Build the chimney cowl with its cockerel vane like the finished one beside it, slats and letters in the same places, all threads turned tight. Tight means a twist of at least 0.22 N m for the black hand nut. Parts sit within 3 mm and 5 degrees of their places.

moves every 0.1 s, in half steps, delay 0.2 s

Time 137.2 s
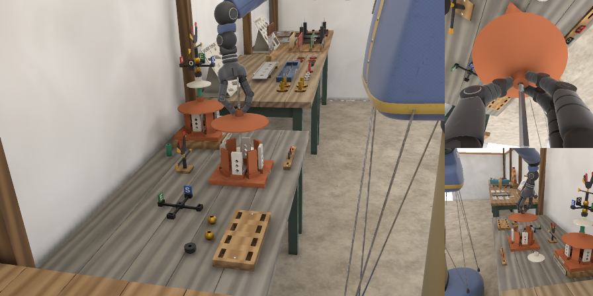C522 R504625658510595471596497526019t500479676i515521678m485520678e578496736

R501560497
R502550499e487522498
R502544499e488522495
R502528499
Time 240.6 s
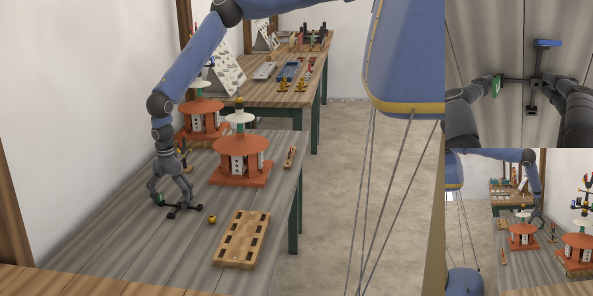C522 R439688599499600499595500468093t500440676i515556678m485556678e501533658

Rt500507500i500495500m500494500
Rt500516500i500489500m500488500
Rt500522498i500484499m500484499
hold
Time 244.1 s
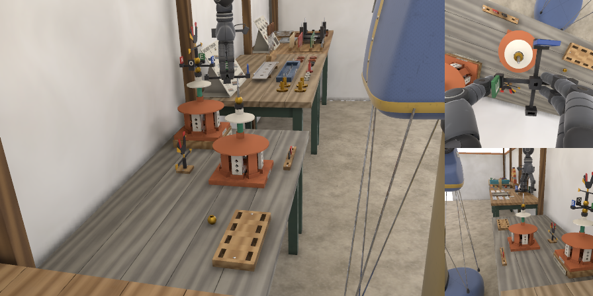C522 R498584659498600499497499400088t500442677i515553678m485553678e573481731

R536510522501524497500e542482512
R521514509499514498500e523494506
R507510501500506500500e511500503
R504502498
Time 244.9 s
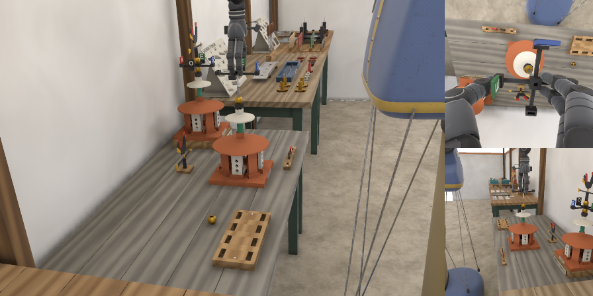C522 R508585666500600499475499403088t500442677i515553678m485553678e587476736

R501506497499500498500
R503508496501500497500
R503508496
R503506496
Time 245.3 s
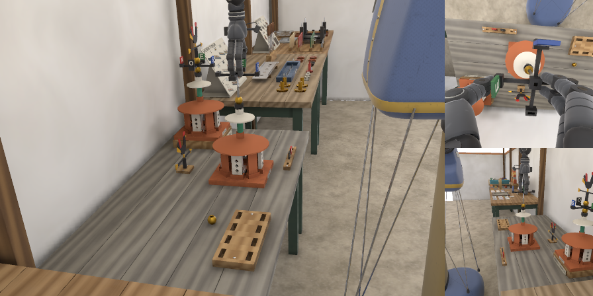C522 R508587666501600499475499403088t500442677i515553678m485553678e586476736

R503506496
R503506496
R504504498
R504502498
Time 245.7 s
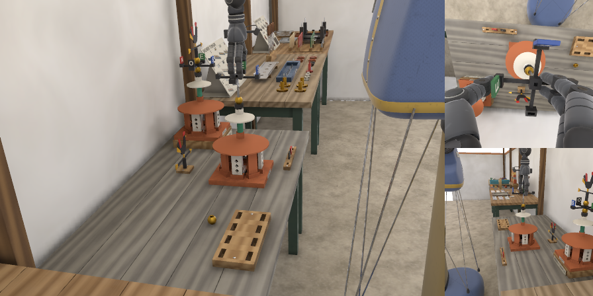C522 R508589666501600500475500403088t500442677i515553678m485553678e585477735

hold
hold
hold
R503506496
R503516496
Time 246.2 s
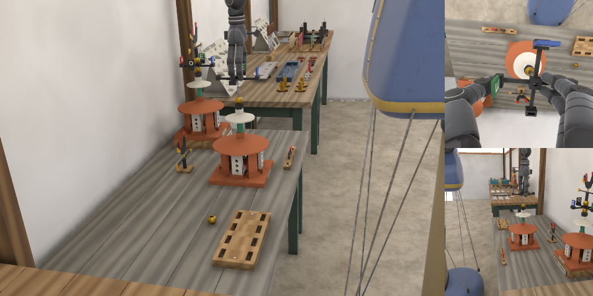C522 R508590666501600500475500403088t500442677i515553678m485553678e585478735

R501524497
R501528497
R503530496
R504532498
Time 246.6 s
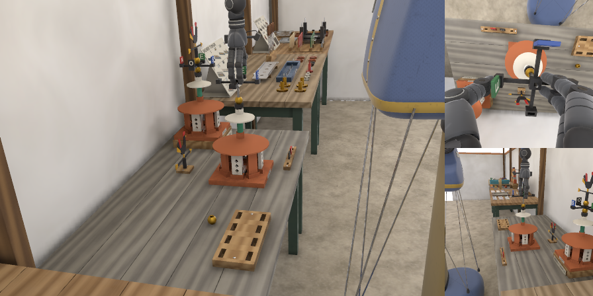C522 R508594666501600500475500403088t500442677i515553678m485553678e584479735

R504538498e496516502
R504542498e494518501
R504534498e496516502
R504522498
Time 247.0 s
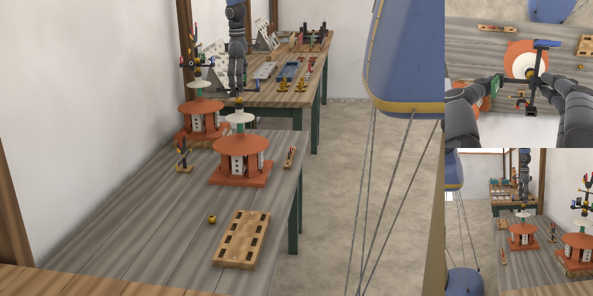C522 R508603666501600500475500403088t500442677i515553678m485554678e581483735

hold
hold
hold
R504500498t500511500i500492500m500491500
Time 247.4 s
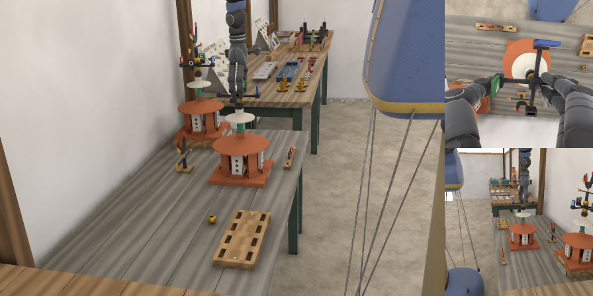C522 R508607666501600500475500403088t500442677i515553678m485554678e581485735

Rt500501500i500500501m500500501
R504498498t500499500i500501500m500501500
R504494498t500497500i500502500m500502500
R503484496t500496500i500503500m500503500
R501472497t500494500i500508500m500507500
R501450497t500496500
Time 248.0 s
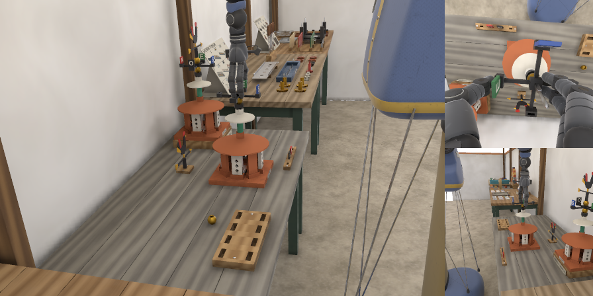C522 R509606666501600500475500403094t500440677i515556678m485557678e581484736

R501432497t500498500i500504500m500504500
R501422497e519470501
R500426496e515468499
R500442496e512470498
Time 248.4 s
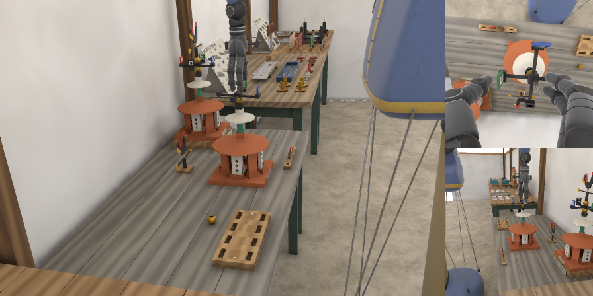C522 R508598666501600500475500403104t500436677i515562678m485563678e584482736

R503462496e510476497
R502480499
R501492497
hold
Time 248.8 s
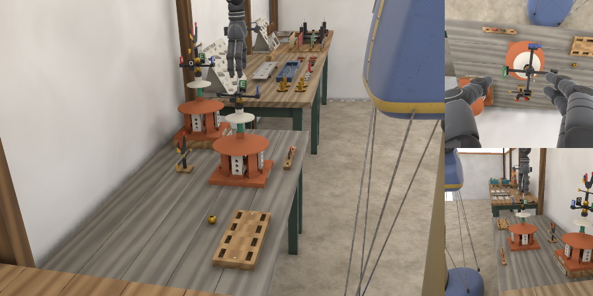C522 R508586666500600500475500403104t500436677i515562678m485563678e586475735

hold
R493498488t500507500i500497500m500496500
R478498475t500515500i500489500m500488500
R456504455500498500500t500513500
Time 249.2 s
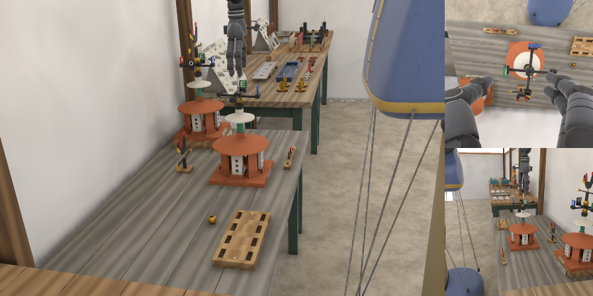C522 R508585666501600500475500403104t500436677i515562678m485563678e585474734

R439514440500496500500t500507500i500489500m500488500e420486465
R432528427501496502500t500502500i500489500m500488500
R440542421501496502500t500503500i500488500m500488500
R455556420499496503500t500511500i500488500m500488500
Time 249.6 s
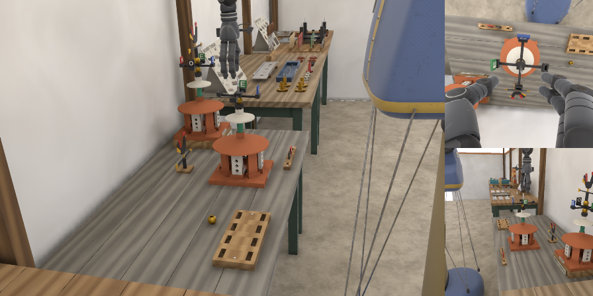C522 R500587658501600500476500403080t500449677i515552678m485551678e573471729

R466562418499496503500t500512500i500489500m500495500e418526457
R476568420499496503500t500512500i500494500m500495500e423528457
R479570418499496503500t500505500i500496500m500496500e424536454
R484574418i500497499m500498499e426548453
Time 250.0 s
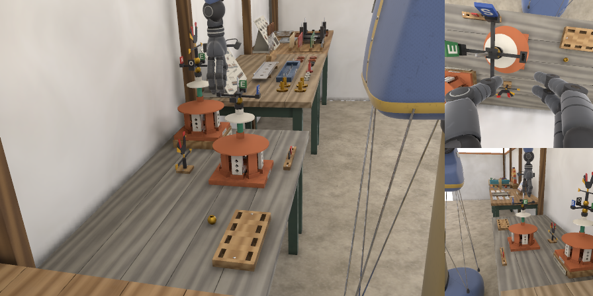C522 R489598642501600500479500402057t500458677i515538679m485538678e552474718

R486574417499496503500t500507498i500493498m500493498e430546453
R490576417t500504499i500497499m500497499
R491576419499496503500t500508498i500495499m500494499
R492576421t500498501i500503501m500502501
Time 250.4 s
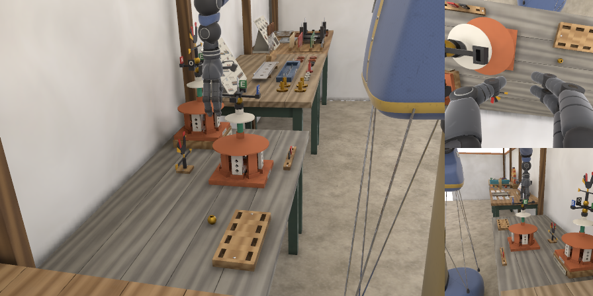C522 R485614625501600500481500402046t500464676i515532678m485534677e535481706

R492576421498496501500e440554441
R491576419498496501500
R491576419499496503500
R492576421499496503500
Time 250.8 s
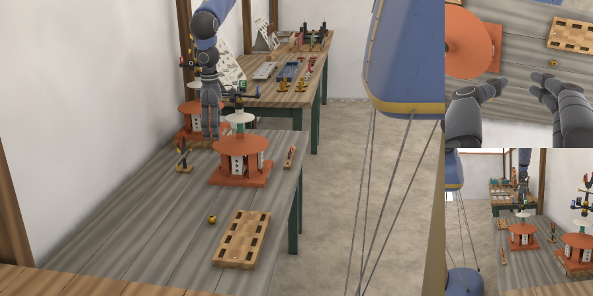C522 R482633606501600500484500401044t500466676i515532678m485533678e517495690

R493576422499496503500e454564434
R493578422
R493578422499496503500
R494580424e465566430
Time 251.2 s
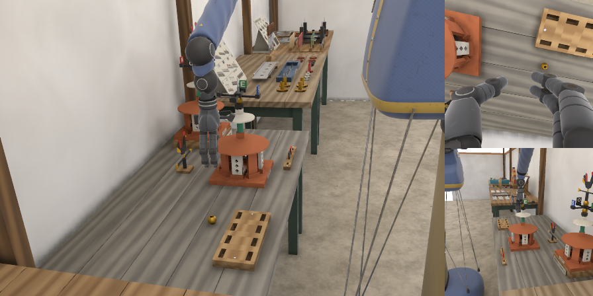C522 R480648592500600500487500401045t500466677i515533678m485533678e509505678

R493580427499496503500
R492580434498496501500
R494576446500496500500
R497560465e491550457
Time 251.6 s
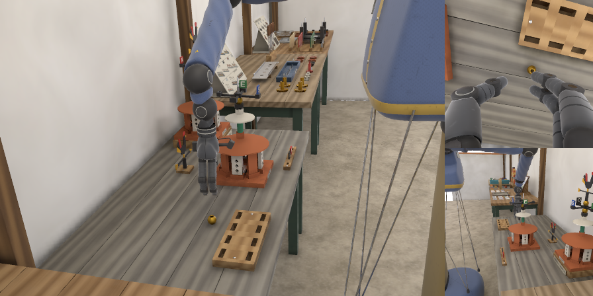C522 R478665576500600500489500401045t500466677i515533678m485533678e501519663

R501540481499498503500e498530479
R500518496
hold
R502496499
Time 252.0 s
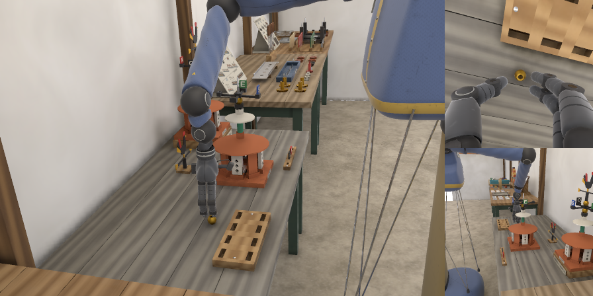C522 R477678568500600500491500400045t500466677i515533678m485533678e499529653

hold
R501498497
R501506497
R503514496
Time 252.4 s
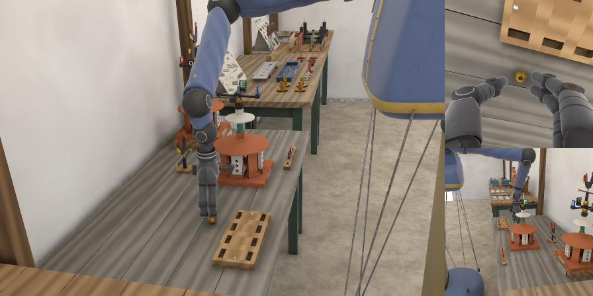C522 R477679568500600499491499400045t500466677i515533678m485533678e499530653

R504526498
R503534496
R503532496
R504520498
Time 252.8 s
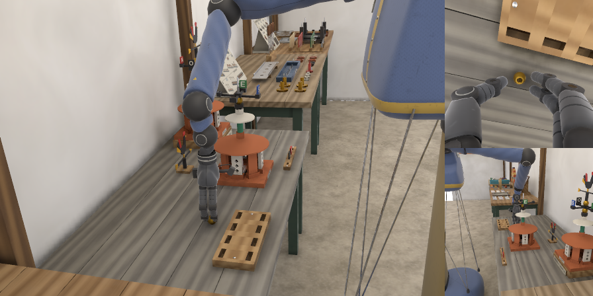C522 R477683568500600499491499400045t500466677i515533678m485533678e499532653

R502508499501500502500
hold
hold
hold
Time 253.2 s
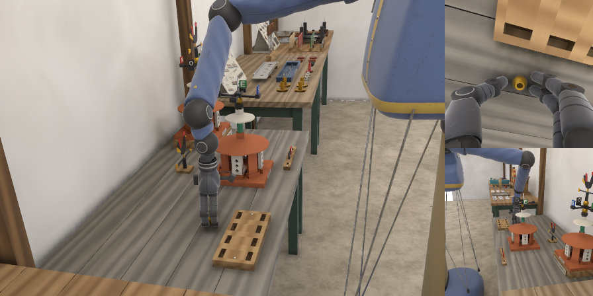C522 R477688568499600499491499400045t500466677i515533678m485533678e499536652

Rt500505500i500495500m500495500
hold
Rt500505500i500495500
Rt500505500i500495500m500495500
Rt500505500i500495500
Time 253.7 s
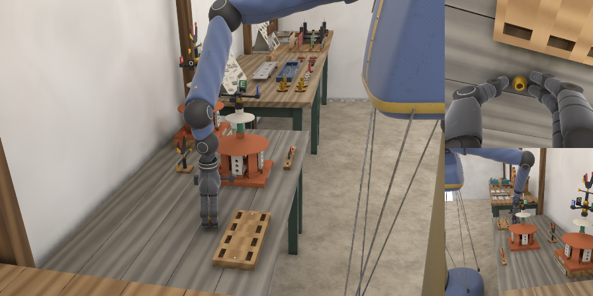C522 R477688568499600499491499400038t500469677i515530678m485530678e499537652

Rt500505500i500495500m500496500
Rt500505500i500495500m500495500
Rt500505500i500495500
Rt500505500i500495500m500496500
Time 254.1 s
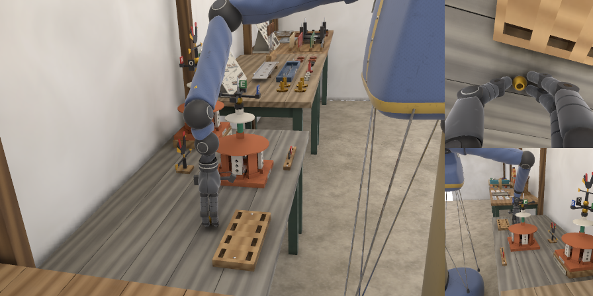C522 R477688568499600499491499400027t500475676i515524678m485525678e499537652

Rt500499500i500495500m500501500
Rt500504498i500497499m500497499
Rt500509497i500494498m500493498
Rt500510497m500494498
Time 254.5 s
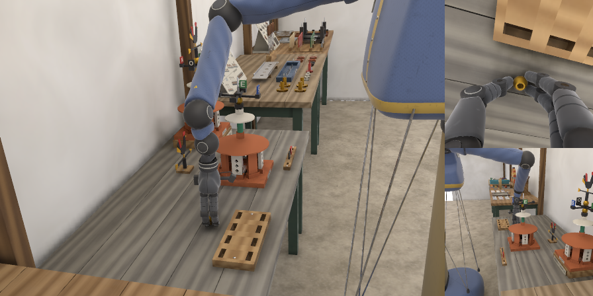C522 R477688568499600499491499400022t500478677i515520679m485523678e499536652

Ri500495498
Ri500494497m500494498
hold
Rt500509497i500493498m500493498
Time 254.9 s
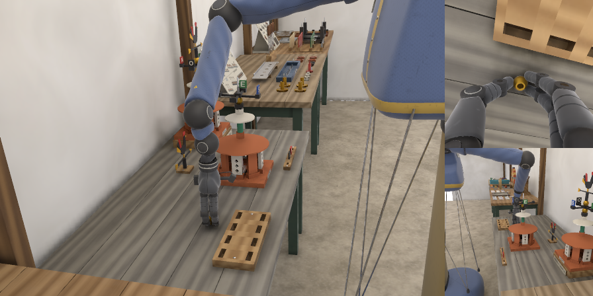C522 R477688568499600499491499400019t500479676i515520678m485522678e499537652

hold
Ri500493498
R502490499
R502476499t500510496i500492497e496482502
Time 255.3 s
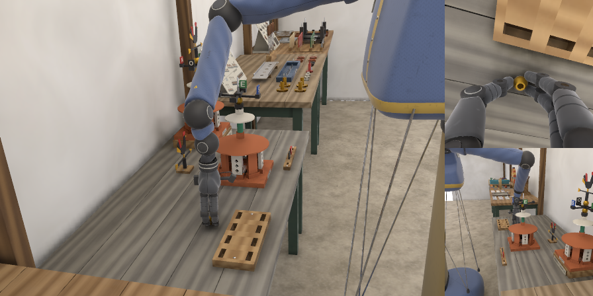C522 R477688568499600499491499400019t500479676i515520678m485522678e499537652

R502450508500498500500m500492498
R506424520500494500500
R512406536500492500500t500511496e509428552
R515400551502492499500i500491497m500491497
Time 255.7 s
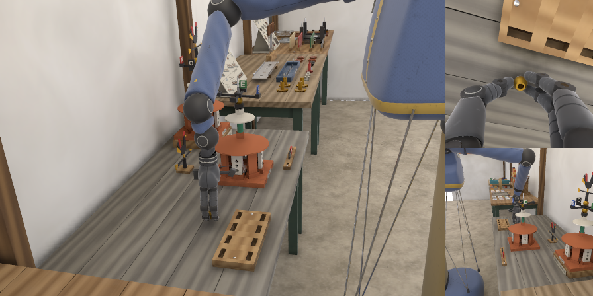C522 R478681569499600499492499400019t500479676i515520678m485522678e499532653

R517402557502494499500
R518404560501494497500e528426571
R519406562499492498500e533426571
R520406564502492499500e538428568
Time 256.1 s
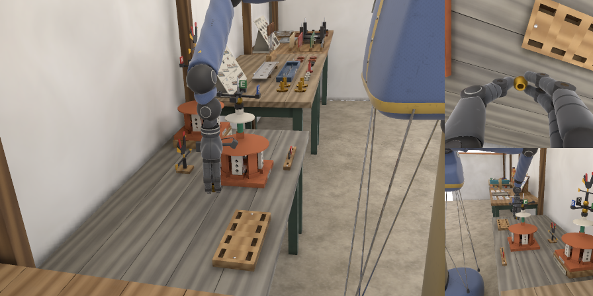C522 R481659581499600499498499400019t500479676i515520678m485522678e504513669

R519404567502494499500e545426571
R521410566501494497500e548430570
R519406567501494497500e553430565
R521410566501492497500e558438567
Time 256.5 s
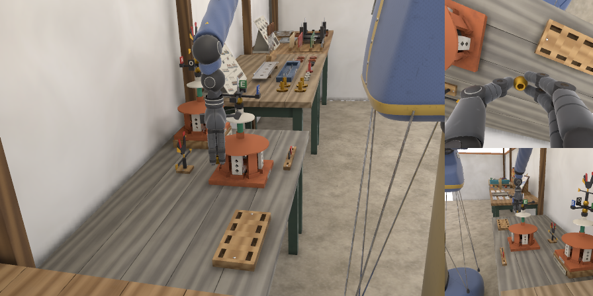C522 R485641594498600499503499400019t500479676i515520678m485522678e510501680

R519408567502492499500e563438568
R519406567502494499500e566438565
R524412567502494499500e571442562
R522408567500494500500e580442562
